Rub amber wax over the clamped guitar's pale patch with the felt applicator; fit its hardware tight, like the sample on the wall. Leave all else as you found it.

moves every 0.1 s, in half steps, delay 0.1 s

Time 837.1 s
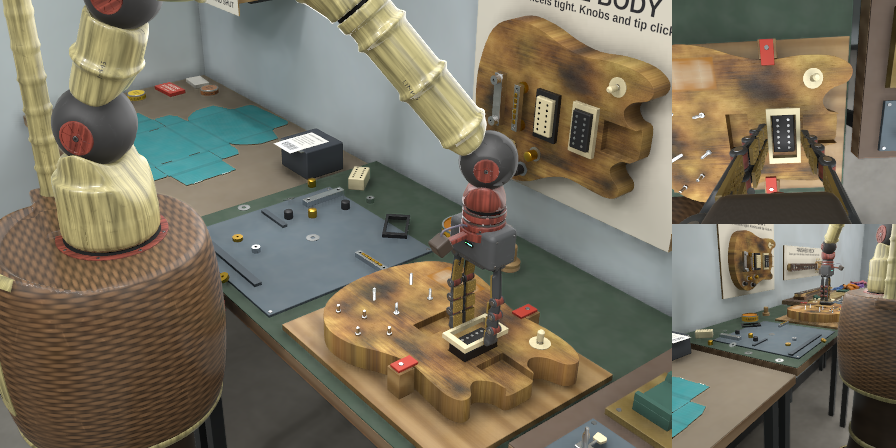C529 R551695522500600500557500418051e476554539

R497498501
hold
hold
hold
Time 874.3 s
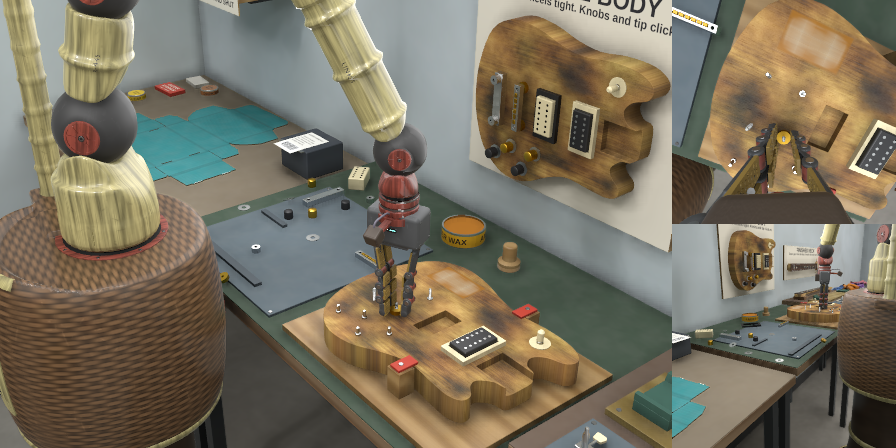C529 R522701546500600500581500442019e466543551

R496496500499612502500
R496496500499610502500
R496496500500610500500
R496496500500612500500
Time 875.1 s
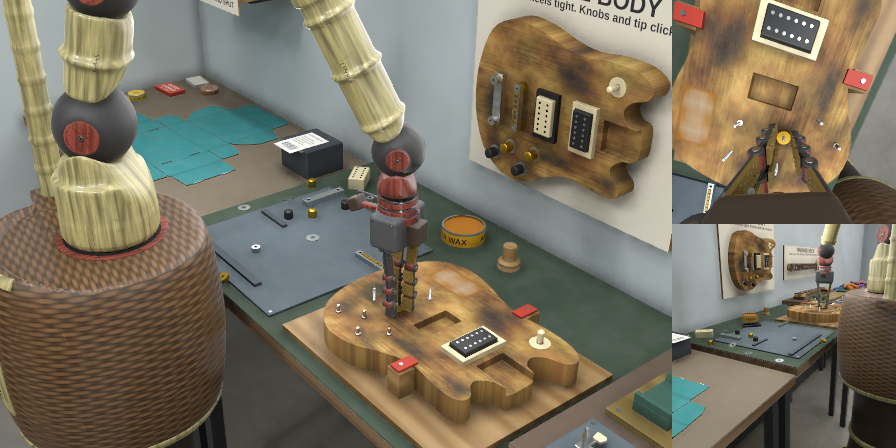C529 R522701546501600501442501418019e466543551

R495496502499612502500
R495496502500612500500
R495496502500610500500
R496496503500610500500
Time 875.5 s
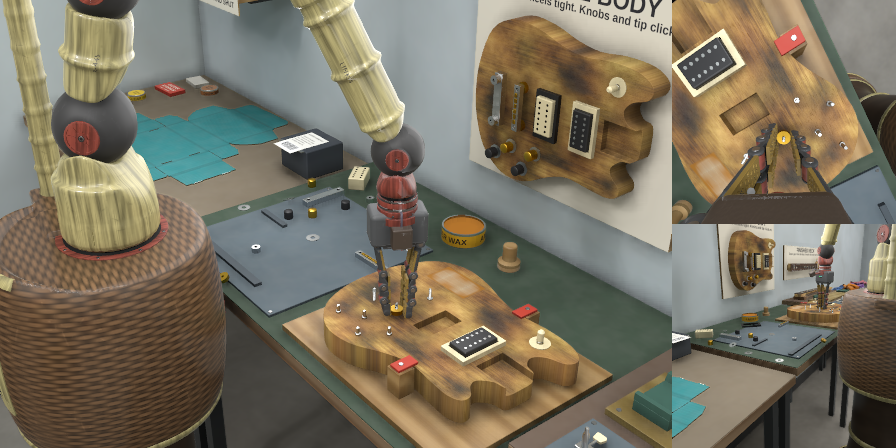C529 R522701546501600500400501498019e466543551

R496498503499612502500
R496498503500612500500
R496498503500612500500
R497498501500608500512
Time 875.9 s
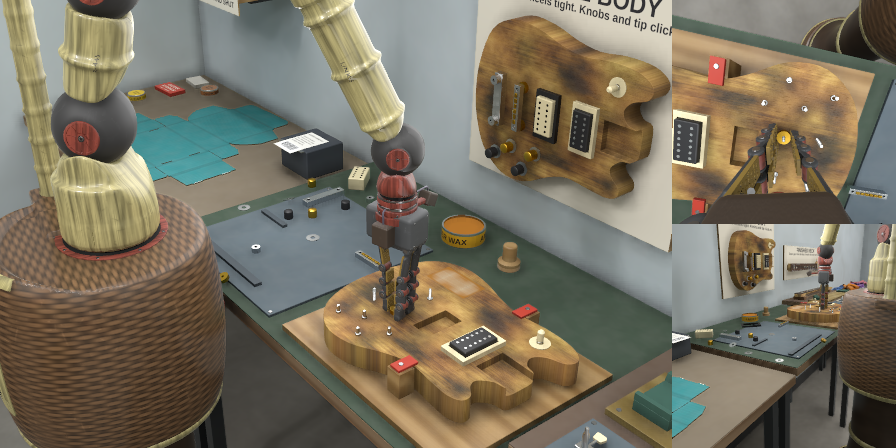C529 R522701547501600500431501573019e466543551

R497498501500588500500
R497496501500560500500
R497496501500512500500
R497498501500464500500
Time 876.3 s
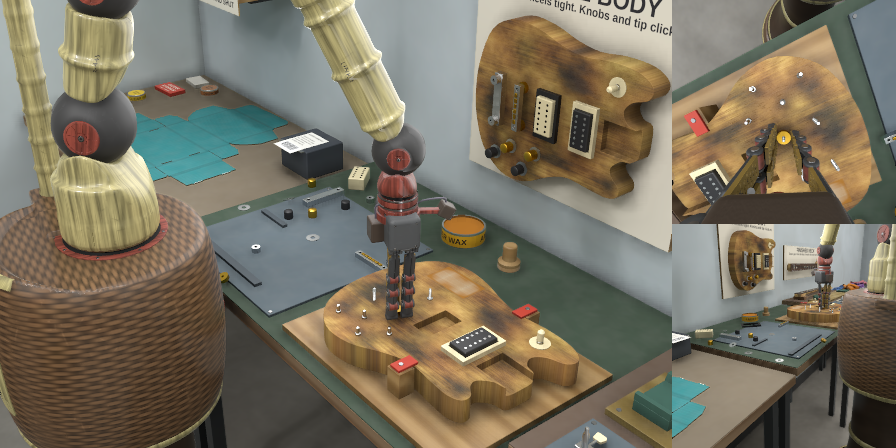C529 R522701547500600500480500598025e466543551

R497496501500426500500
R497496501500402500500
R497496501500392500500
R497496501500392500500
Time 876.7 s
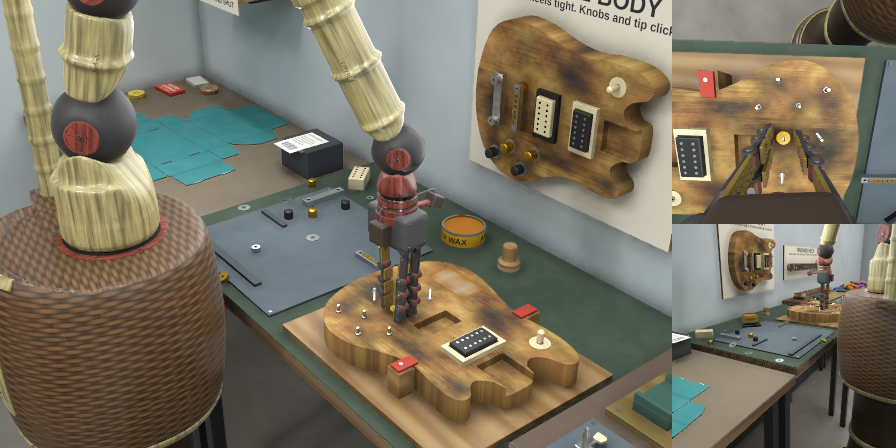C529 R522701547500600500429500571031e466543551

R497496501500392500500
R498496499500392500500
R498498499500392500500
R497496501502392501500
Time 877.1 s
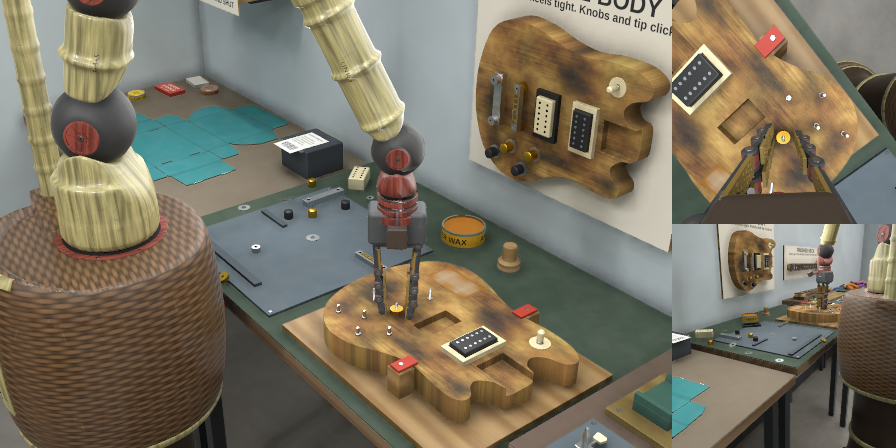C529 R522701547500600500400500497031e466543551

R497496501502392501500
R498496499500392500500
R498498499500390500500
R497496501501390498500
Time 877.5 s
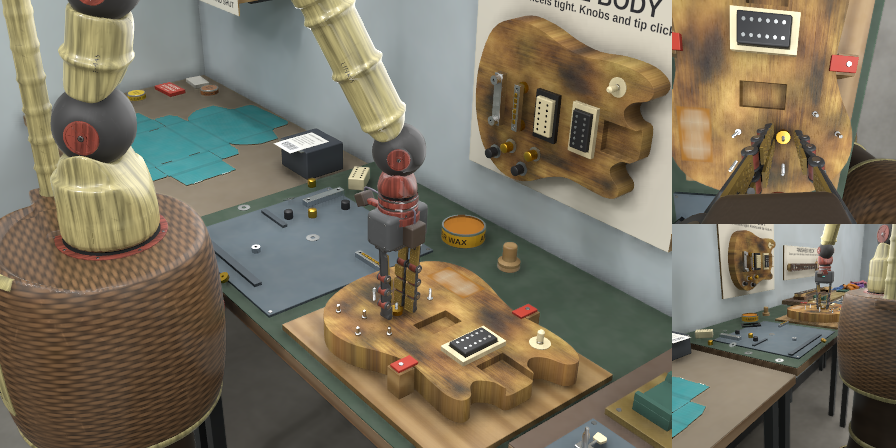C529 R522701546500600500426500433031e466543551

R497496501501392498500
R497496501500392500500
R497496501500392500500
R499496502500392500500
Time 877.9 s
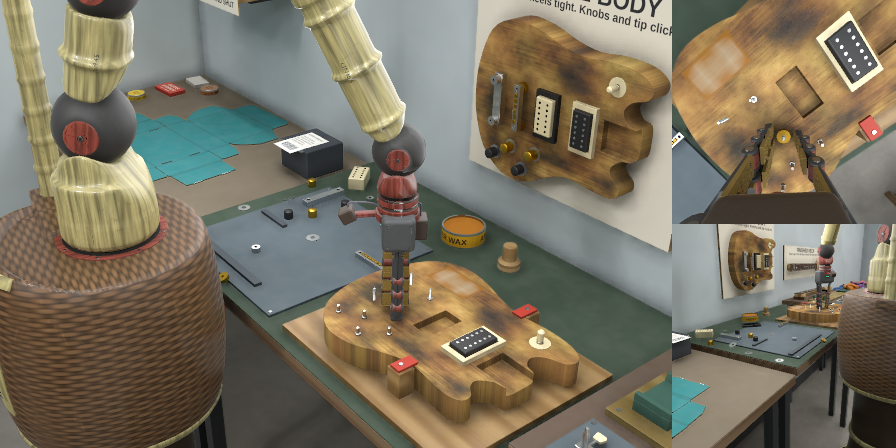C529 R522701546500600501498501400031e466543551

R497496501500392500500
R497498501500394500469
R497498501500414500500
R499496502500438500500
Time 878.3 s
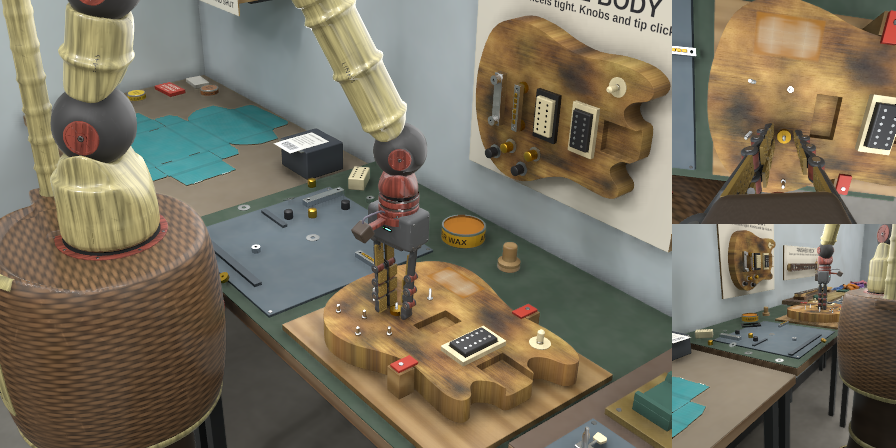C529 R522701546499600500576501435031e466543551

R499496502500466500500
R497496501
hold
hold
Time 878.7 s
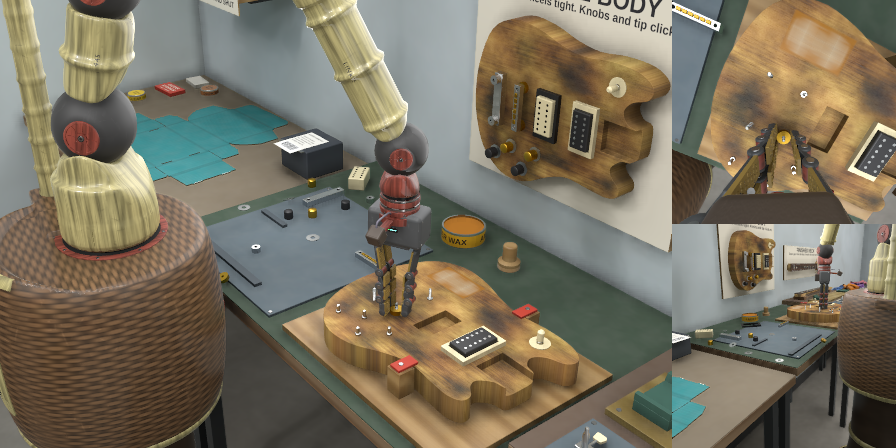C529 R522701546499600500588501453020e467543551

hold
hold
hold
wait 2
R496496500500522500500
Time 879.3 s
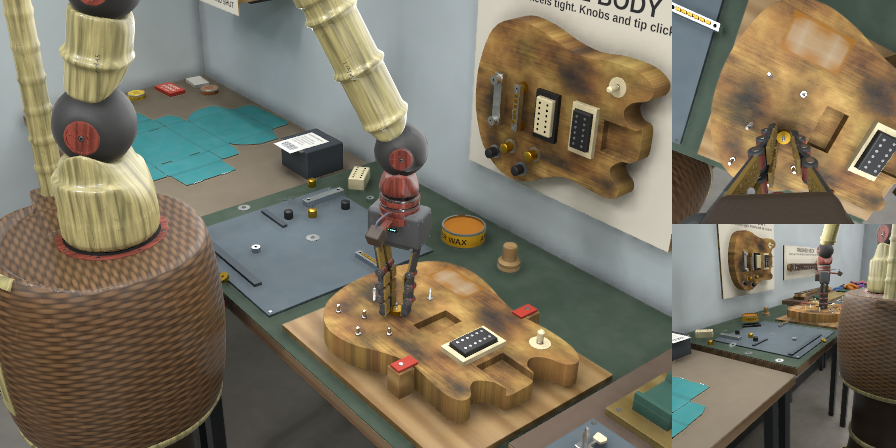C529 R522701546499600500588501453019e467543551

R496496500500546500500
R496496500500570500500
R496496500500590500500
R496496500500600500500
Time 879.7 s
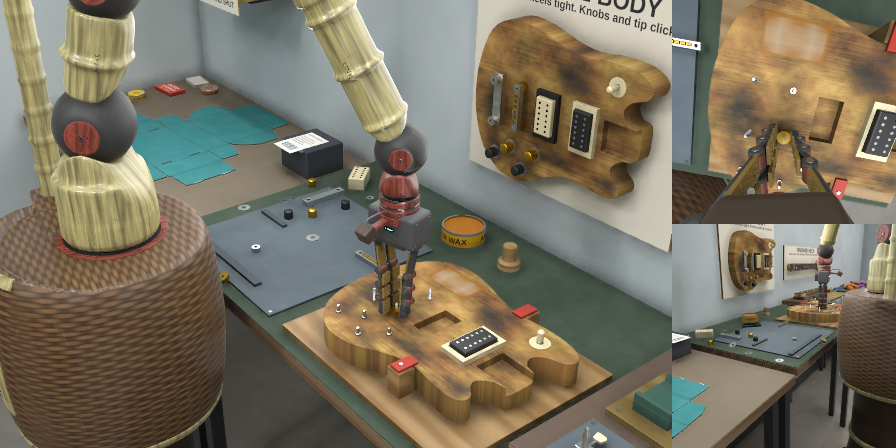C529 R522701546499600501570501428019e466543551

R496496500498602499500
R496496500498602499500
R496496500500602500500
R496496500500602500500
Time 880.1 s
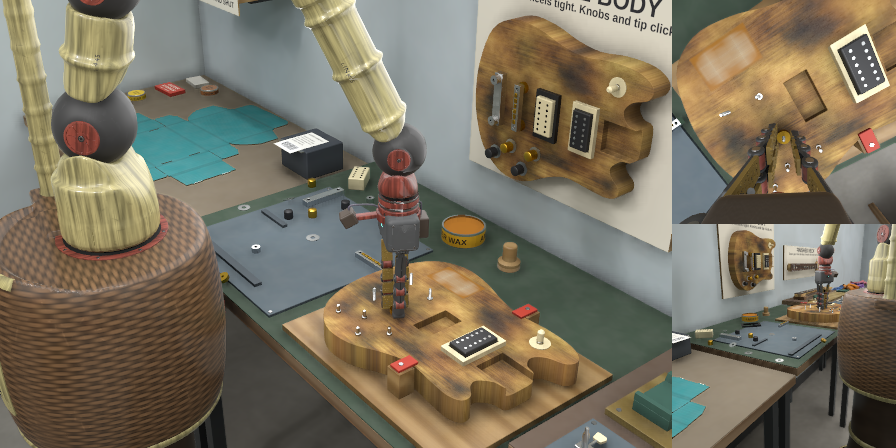C529 R522701546500600500503500400019e466543551

R496496500499602502500
R495496502500602500500
R495496502500602500500
R495496502500600500500
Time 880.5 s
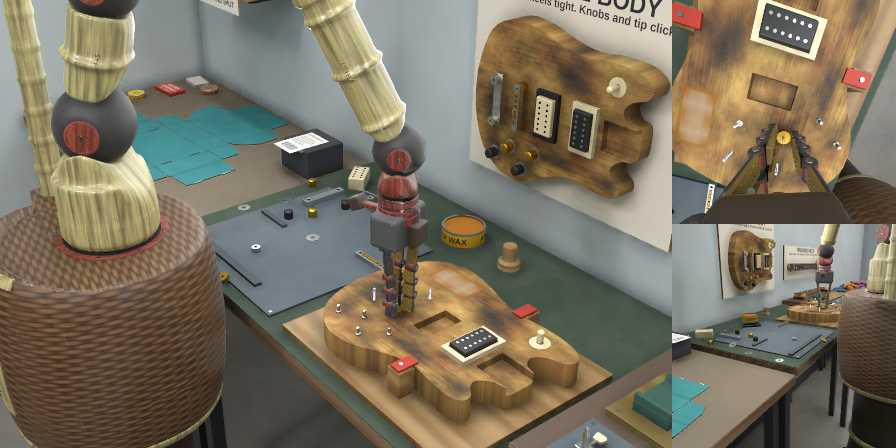C529 R522701546500600501434501425019e466543551

R496496503500600500500
R496496503500602500500
R497496501500604500500
R496496500500604500500
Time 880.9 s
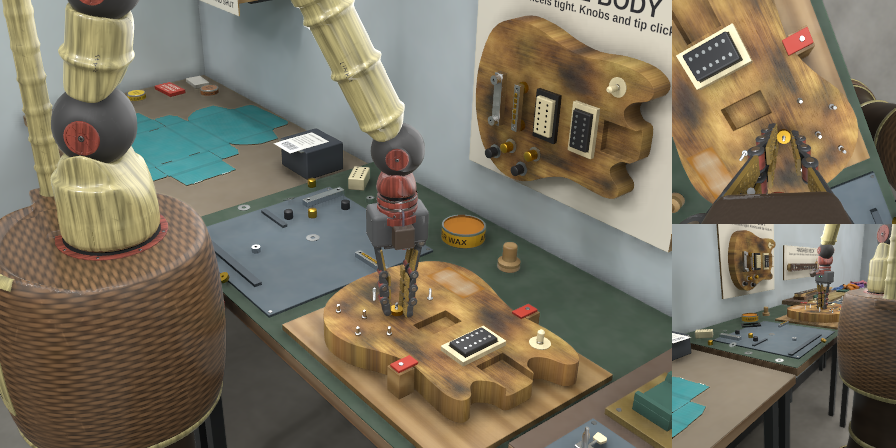C529 R522701547501600500401501489020e466543551

R496496503500600500500
R497496501500582500500
R497496501500560500500
R495496502500536500500
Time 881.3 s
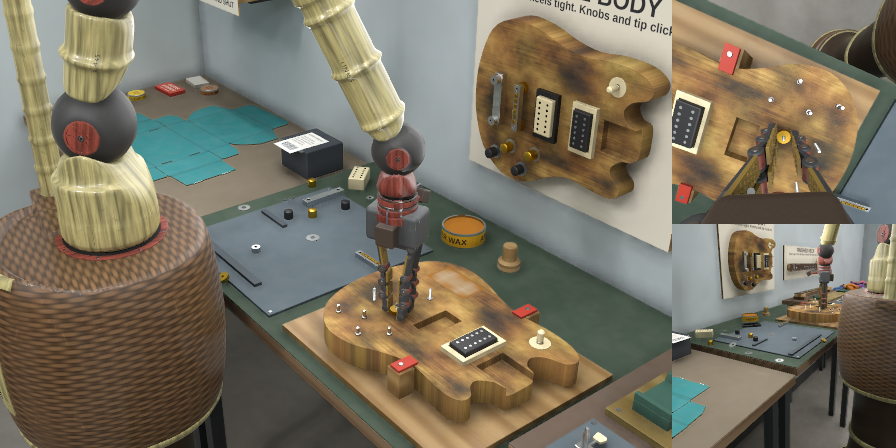C529 R522701547501600500417501556020e466543551

R495496502500518500500
hold
hold
R497496501500502500512
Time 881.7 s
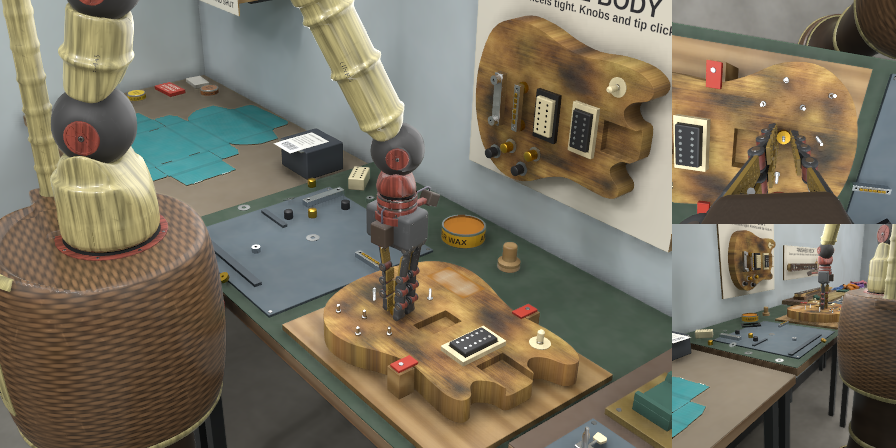C529 R522701547501600500428501569019e466543551

hold
hold
hold
hold
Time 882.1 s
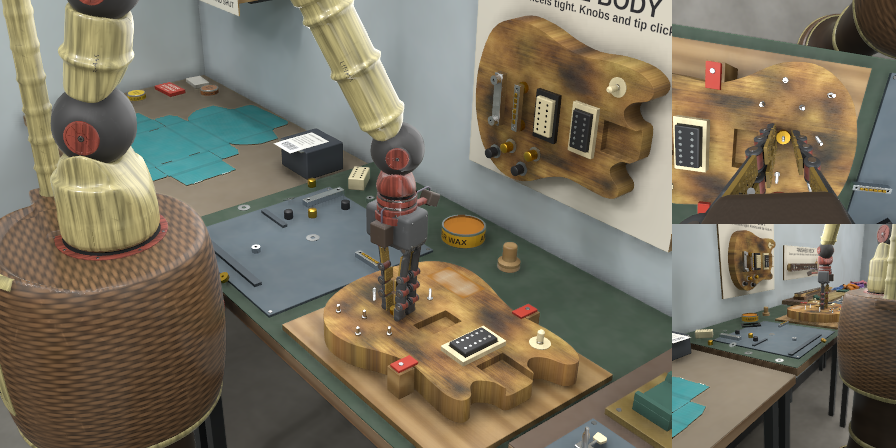C529 R522701547501600500428501570027e466543551

hold
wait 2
R497492501
R497486501
R497476501500498500500
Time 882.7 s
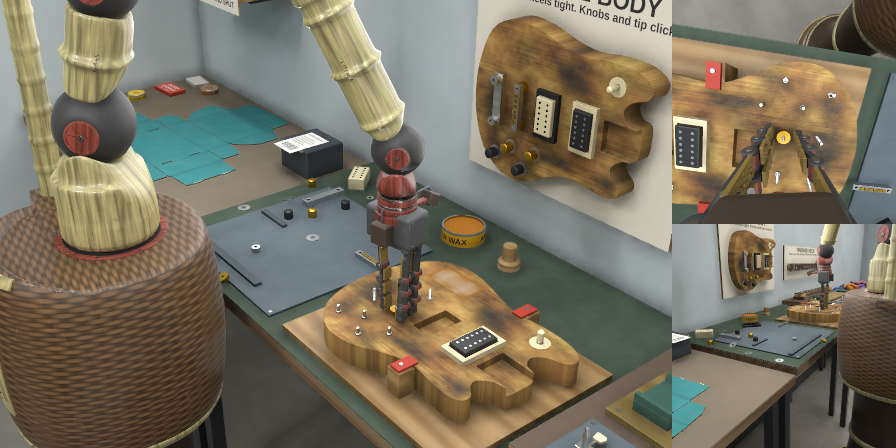C529 R522701547501600500428501570031e466543551

R496468503500496500505
R492464507500486500500
R482466511500470500500
R473474515500448500500
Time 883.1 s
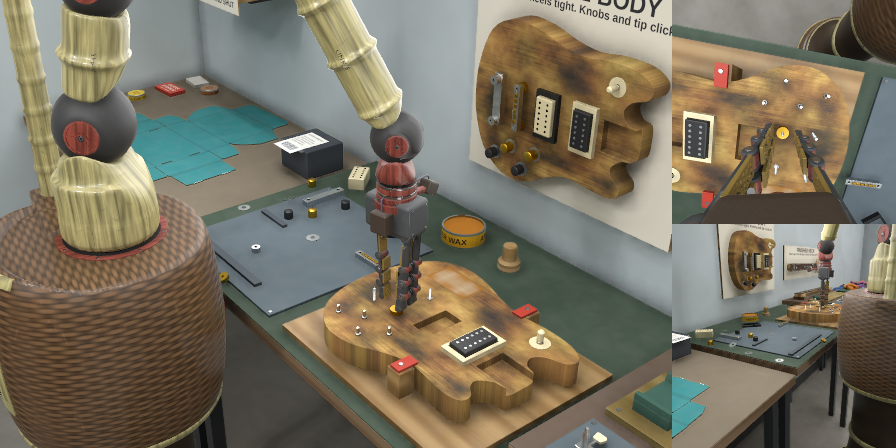C529 R521695547501600500425500566031e462539551

R463482521500428500500
R456490526500414500500
R452496528500406500500
R451498530500402500500
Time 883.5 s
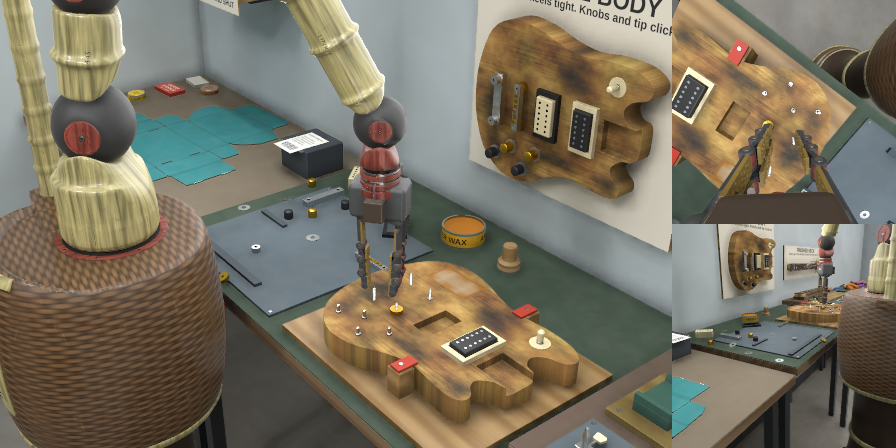C529 R516691551501600500405501530036e456535554

R451498530501402503500
R452498528501402503500
R452500528502402501500
R450504527500402500500
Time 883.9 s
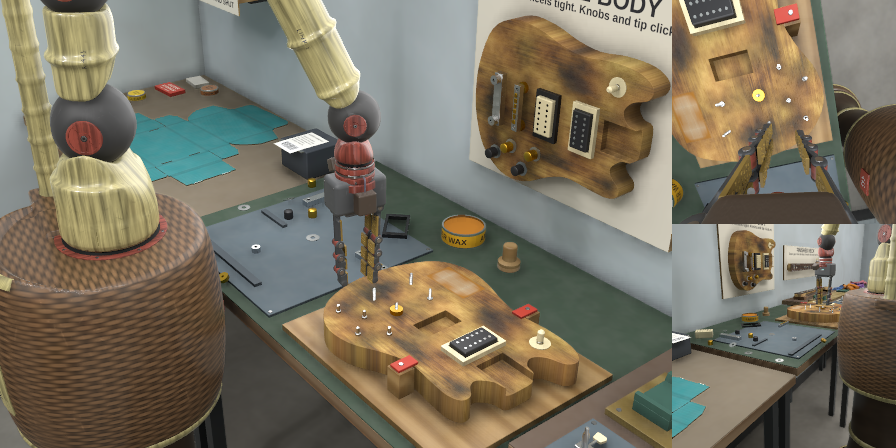C529 R504692558500600500413500450036e450533557

R452506528500402500500
R452508528502402501500
R452510528502402501500
R451510526502402501500
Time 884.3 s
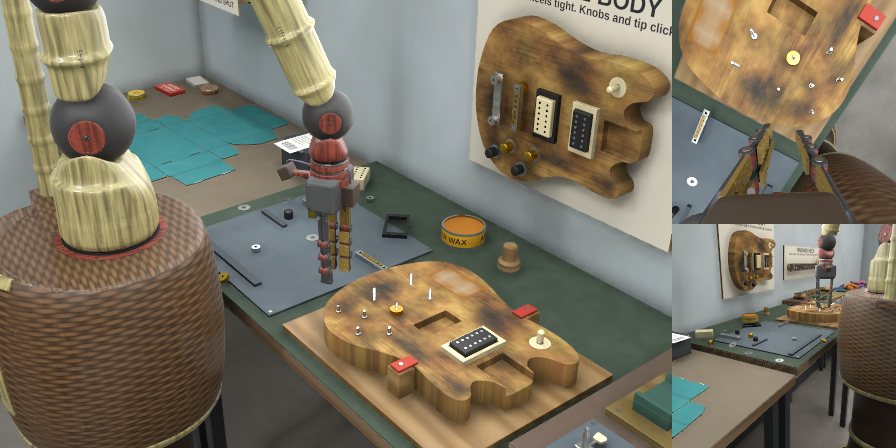C529 R494693565500600500469500405036e446532560

R452510528500402500500
R452510528500402500500
R452510528502402501500
R453508526502402501500
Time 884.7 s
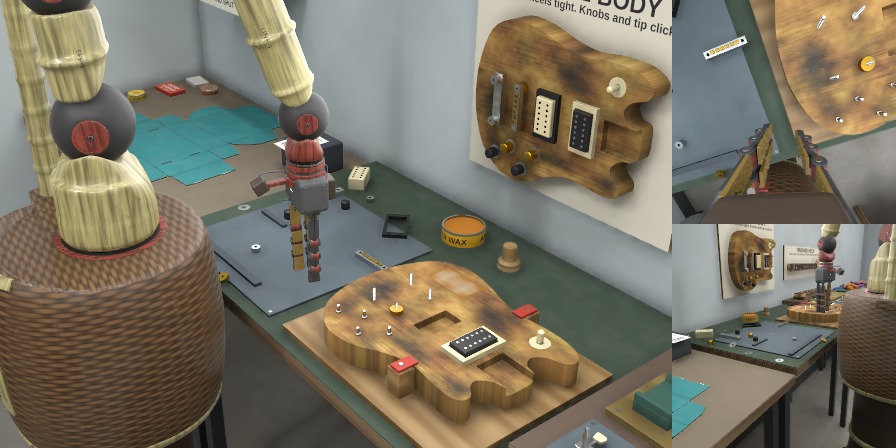C529 R484696571500600500541500409036e443532563

R453508526502402501500
R453510526501402503500
R457510528500404500500
R460510530502404501500
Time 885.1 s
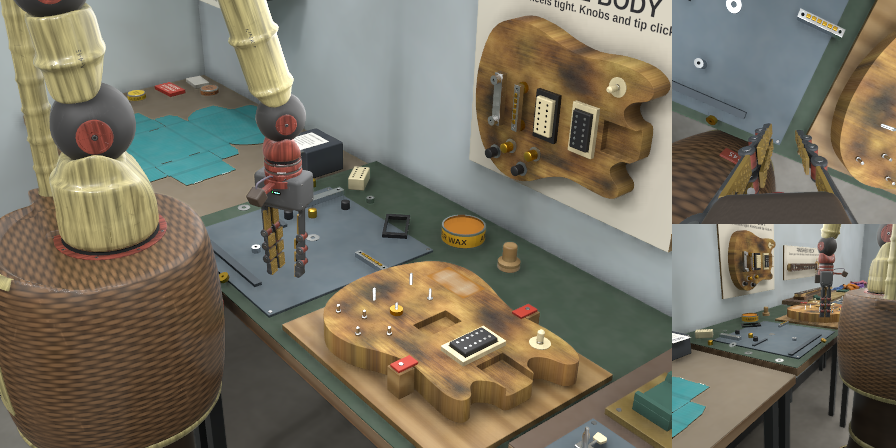C529 R474699577499600500592500461036e440532567

R460510530502402501500
R464510532502402501500
R462508531502402501500
R456508530502402501500
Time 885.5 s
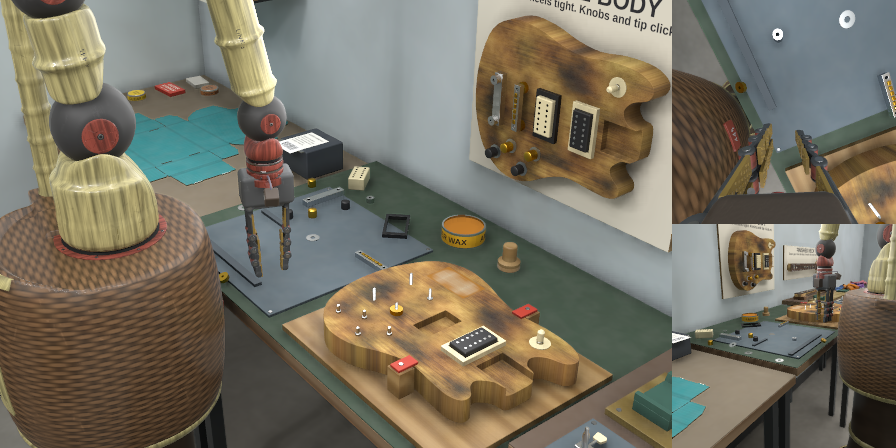C529 R467701584500600499597500524036e438533572

R450510527502402501500
R449510526502402501500
R450510525502404501500
R446510523502404501500
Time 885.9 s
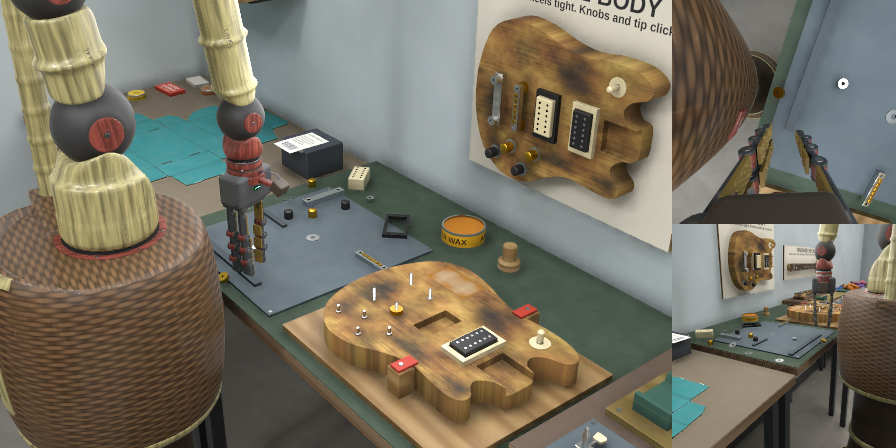C529 R456704592500600499548501588036e435534578

R447510521502406501500
R452510517502416501500
R458508513502430501500
R471506507502452501500
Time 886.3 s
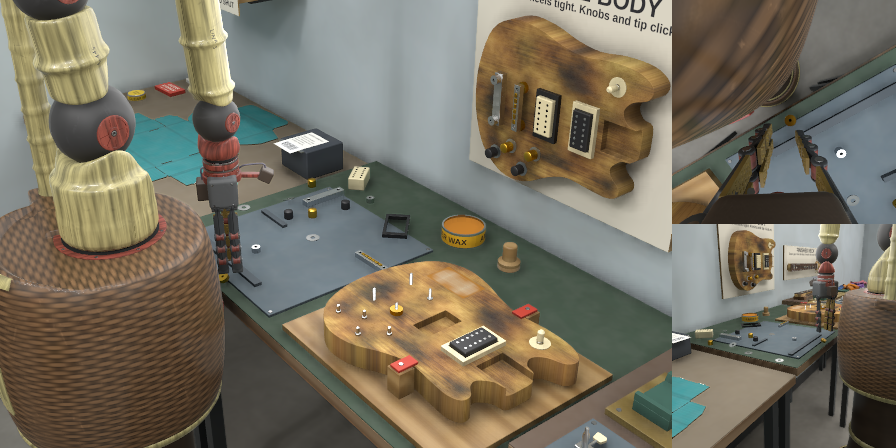C529 R445707597501600499481501598036e432535584

R483504502502474501500
R492502498501490503500
Re486506488
R499500497500500500500
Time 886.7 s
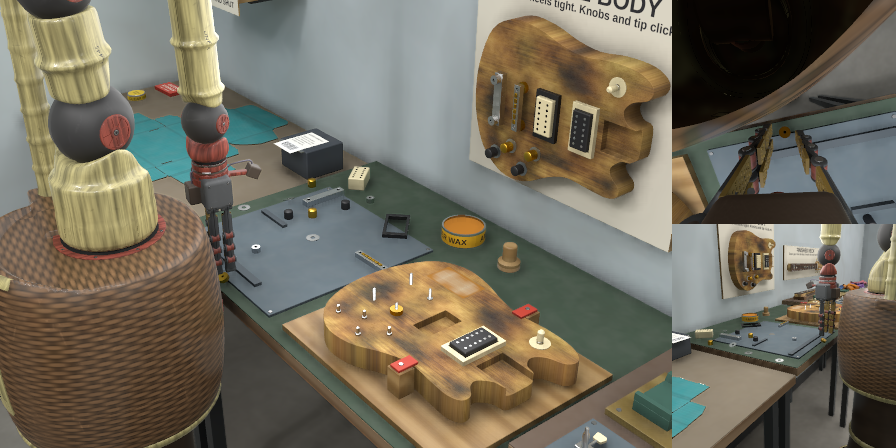C529 R441708598500600500457500591036e432535588

hold
hold
hold
hold
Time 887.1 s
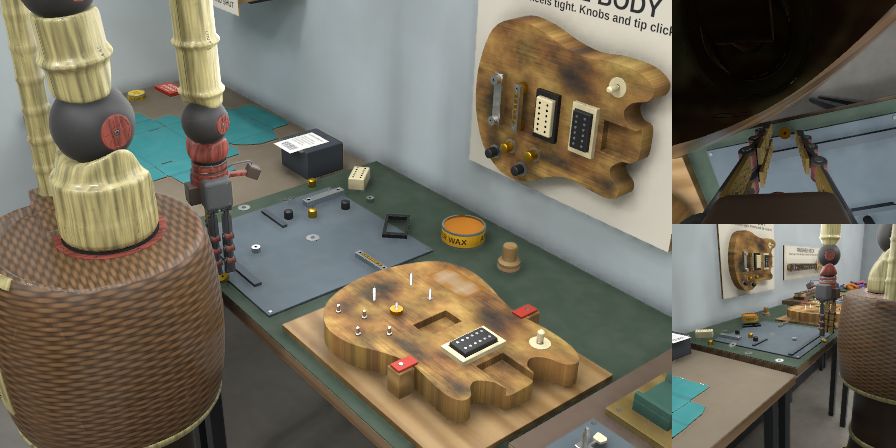C529 R441708598500600500457501590036e432536588

hold
hold
hold
hold
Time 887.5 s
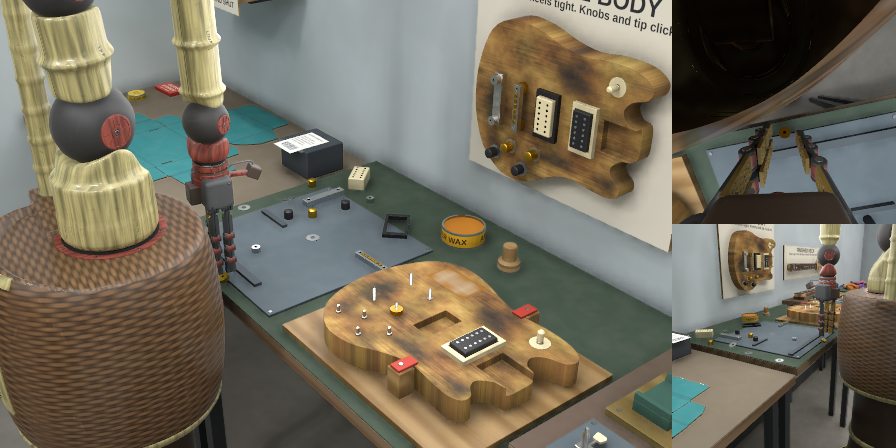C529 R441708598500600500457501591036e432536588

hold
R499498497
R500498496
hold
hold
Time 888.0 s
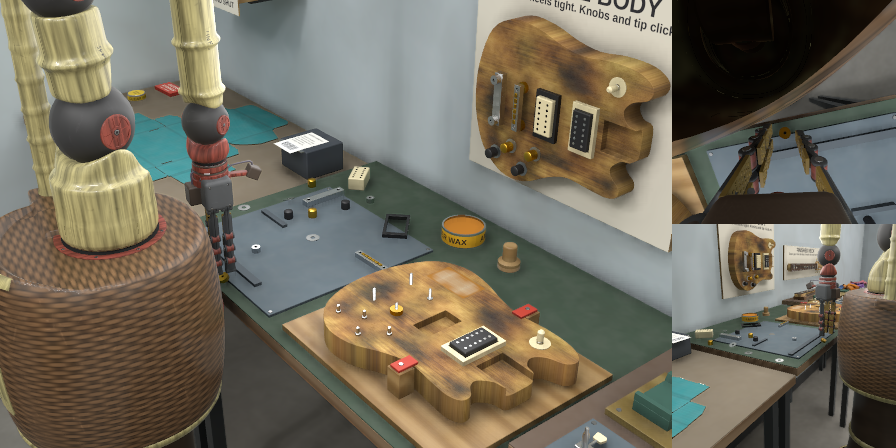C529 R441708598500600500457501591036e432536588

R499498497
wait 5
R499500497
R498504499
R498510499
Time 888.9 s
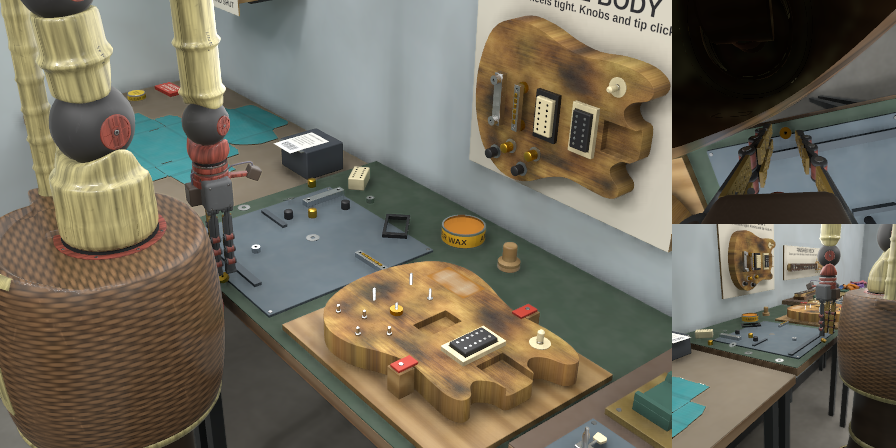C529 R441709598500600500458501591036e432536588

R497514498
R497518501
R497518498
R498514499
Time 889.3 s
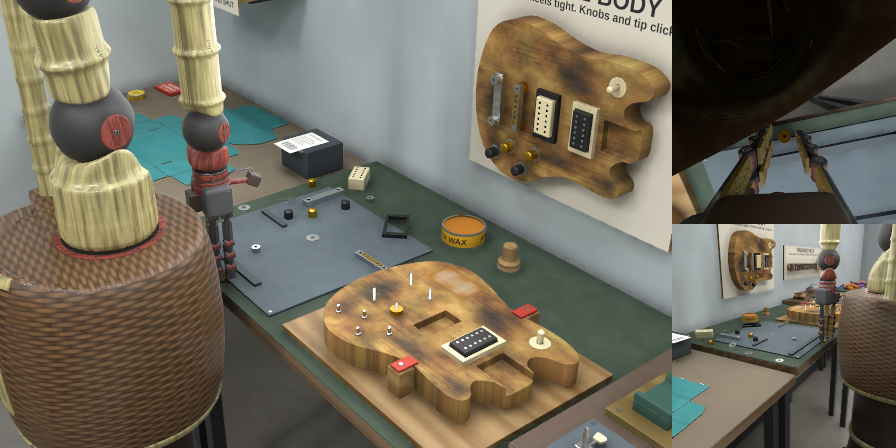C529 R441713598500600499458501591036e432539588

R498508499
R499504497
hold
hold
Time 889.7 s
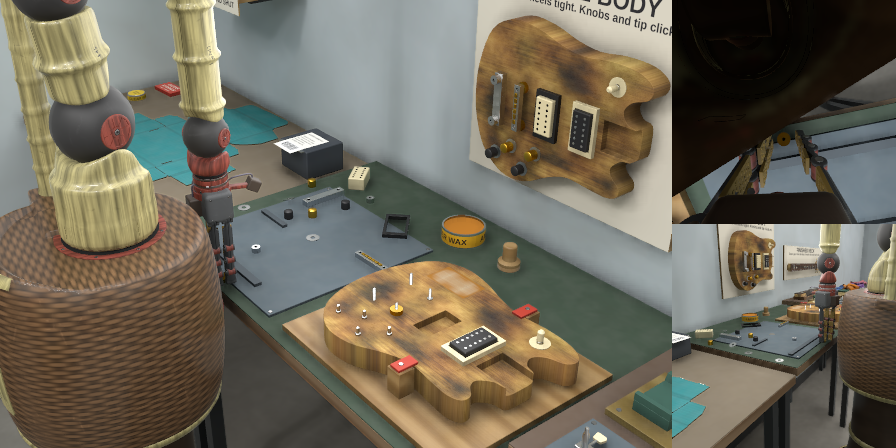C529 R441715598500600500457501591036e432542588

R499496497502500501464
hold
hold
hold
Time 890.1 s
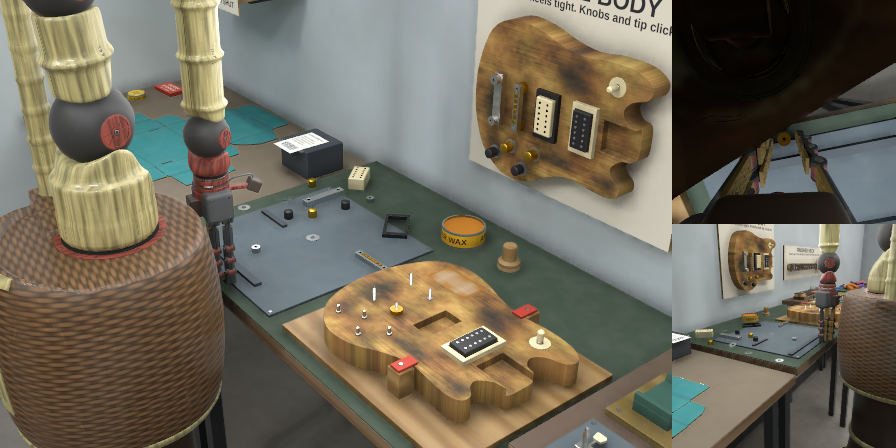C529 R441715599500600500457500591035e434542591

R497498496
hold
hold
hold
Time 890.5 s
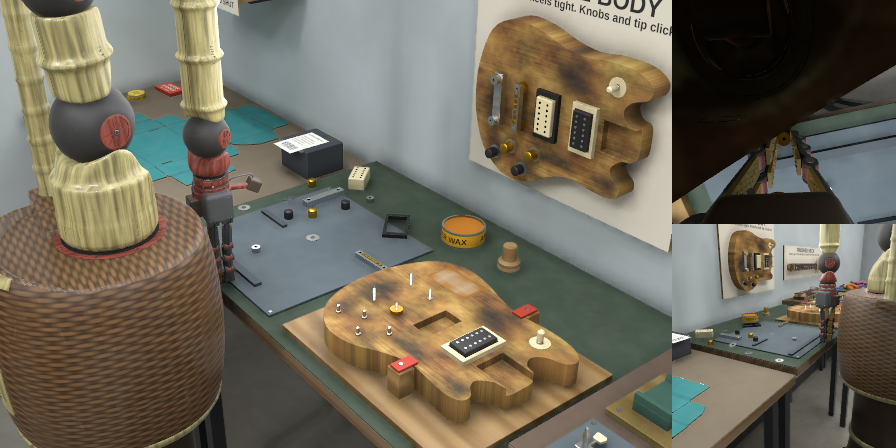C529 R441715598500600500457500591020e434542590

hold
hold
R499494497
R499488497
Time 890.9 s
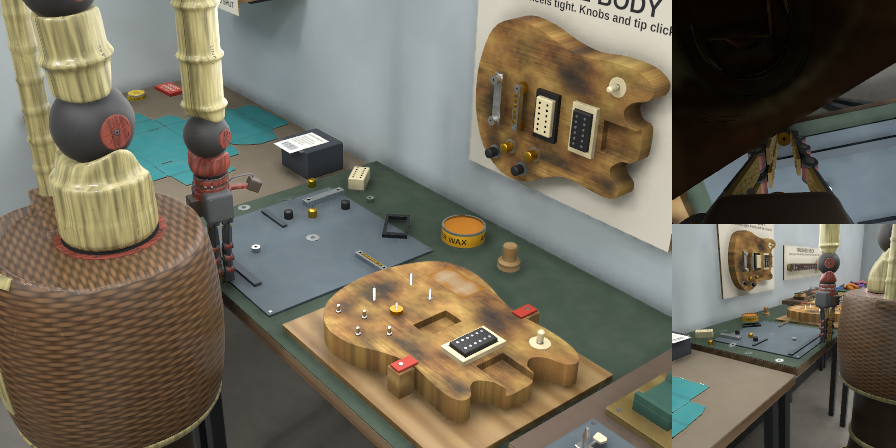C529 R441715598500600500457500590019e434542591

R499478497
R504470497
R520466497500506500500
R540464497500514500500
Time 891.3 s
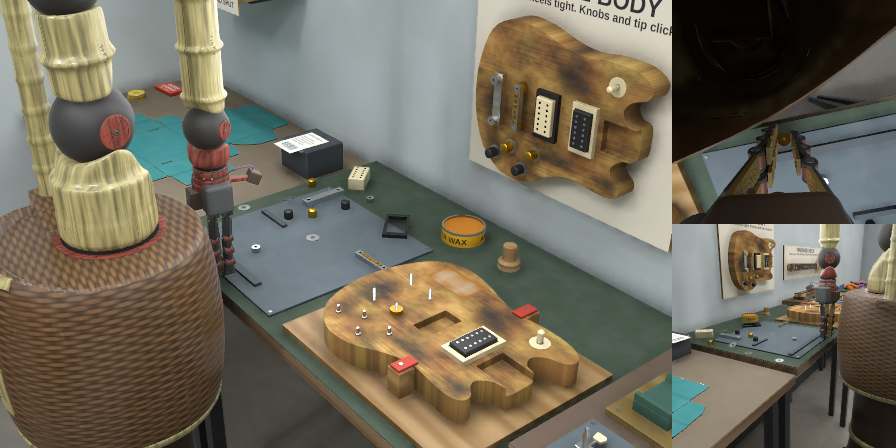C529 R442710598500600500458500591019e434538590

R562468491498524499500
R580472483498532499500
R581472470500536500500
R577472461500540500500
